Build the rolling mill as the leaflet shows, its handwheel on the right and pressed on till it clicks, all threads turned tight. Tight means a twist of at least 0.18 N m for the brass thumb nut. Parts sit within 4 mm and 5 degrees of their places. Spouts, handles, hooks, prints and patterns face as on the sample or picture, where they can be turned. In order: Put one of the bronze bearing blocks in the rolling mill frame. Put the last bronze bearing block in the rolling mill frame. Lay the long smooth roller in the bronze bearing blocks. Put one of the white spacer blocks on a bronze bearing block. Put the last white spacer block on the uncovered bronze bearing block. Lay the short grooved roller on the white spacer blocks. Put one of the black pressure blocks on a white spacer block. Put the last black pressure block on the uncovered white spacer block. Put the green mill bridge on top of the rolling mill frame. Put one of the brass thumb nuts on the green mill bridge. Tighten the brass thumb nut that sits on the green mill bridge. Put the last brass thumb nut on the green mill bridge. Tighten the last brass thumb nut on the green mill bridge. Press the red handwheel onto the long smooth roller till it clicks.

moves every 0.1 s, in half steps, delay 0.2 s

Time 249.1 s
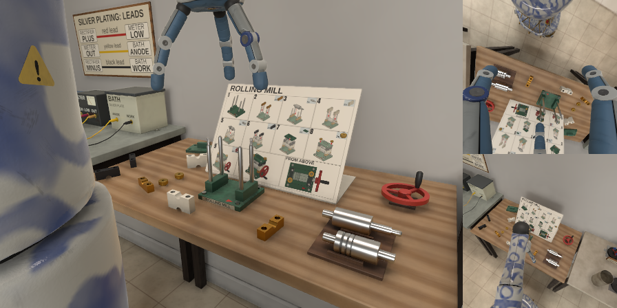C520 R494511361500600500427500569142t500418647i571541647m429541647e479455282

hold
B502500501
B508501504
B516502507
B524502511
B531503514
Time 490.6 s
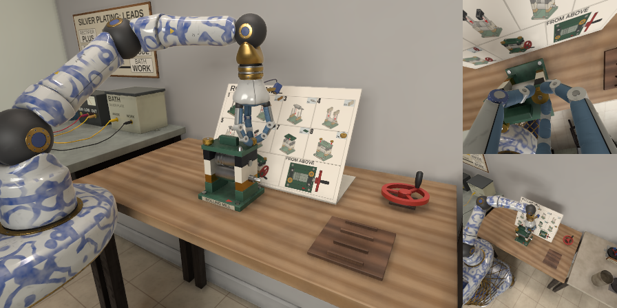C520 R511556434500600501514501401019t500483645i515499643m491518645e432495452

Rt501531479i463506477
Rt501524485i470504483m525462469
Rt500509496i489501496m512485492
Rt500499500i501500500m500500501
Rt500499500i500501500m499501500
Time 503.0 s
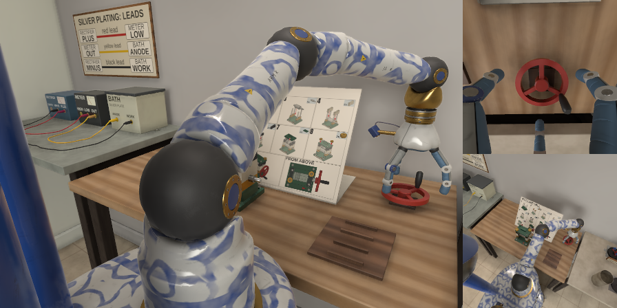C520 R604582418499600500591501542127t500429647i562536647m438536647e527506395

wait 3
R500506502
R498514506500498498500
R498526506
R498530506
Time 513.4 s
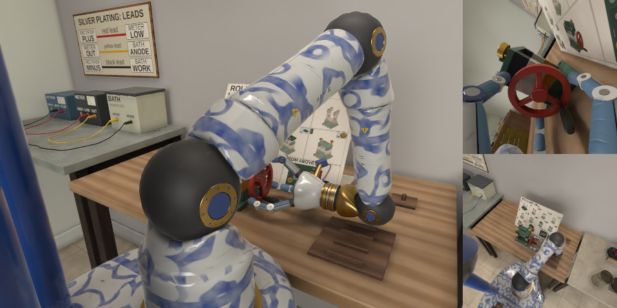C520 R518580420417500555500600500107t500437647i552529647m447531647e547503375

Ri500501500
hold
hold
hold
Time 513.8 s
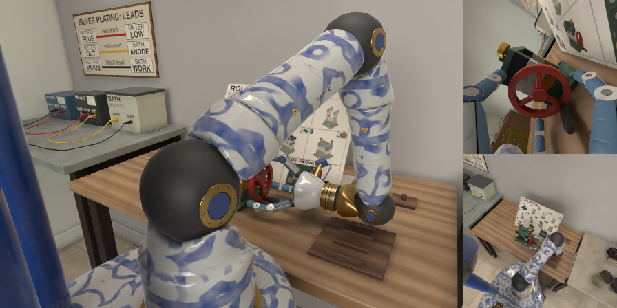C520 R518580420417500555500600500121t500432647i559534647m441534647e548503375

R512500492
R526498481
R545484469
R559468461e521482454
R555452463e517470448
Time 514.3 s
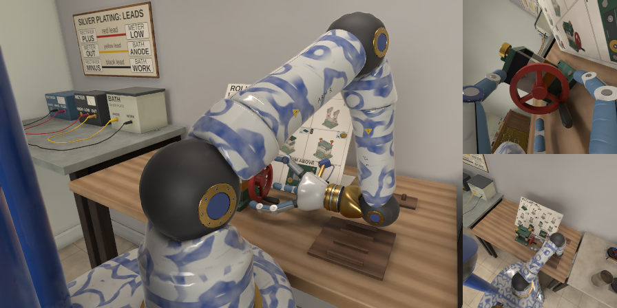C520 R520580419417500555500600500121t500432647i559534647m441534647e549503374

R541448471e507466454
R526458481e505472462
R516472490e505482470
R506486496
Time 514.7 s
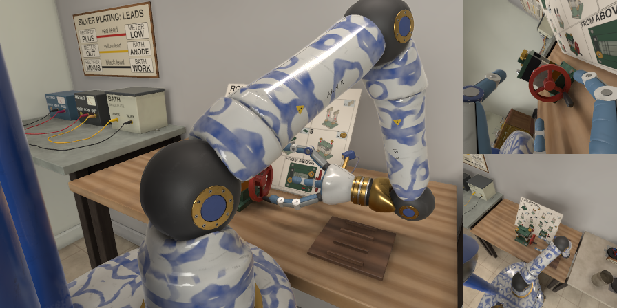C520 R531571411417501555500600500121t500432647i559534647m441534647e551497365

hold
R500500500
hold
hold
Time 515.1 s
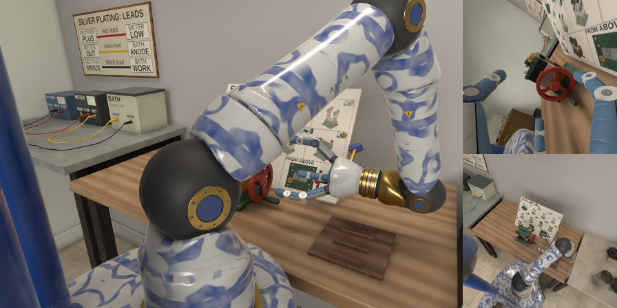C520 R533568410417500555500600499121t500432647i559534647m441534647e552495361

hold
hold
hold
hold
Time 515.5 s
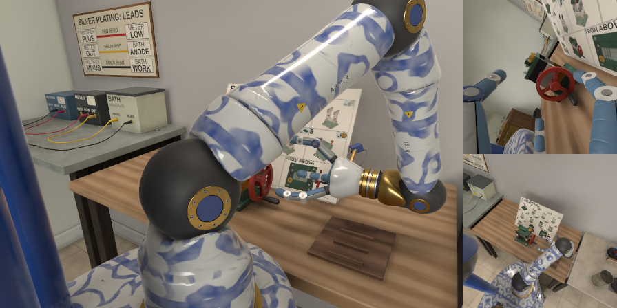C520 R533568410417500555500600500121t500432647i559534647m441534647e552495361

hold
hold
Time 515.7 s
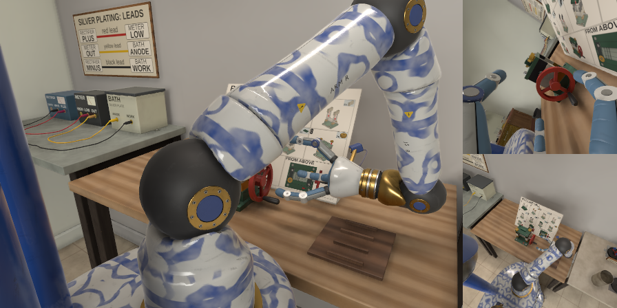C520 R533568410417500555500600500121t500432647i559534647m441534647e552495361

hold
hold
hold
R500500500
done
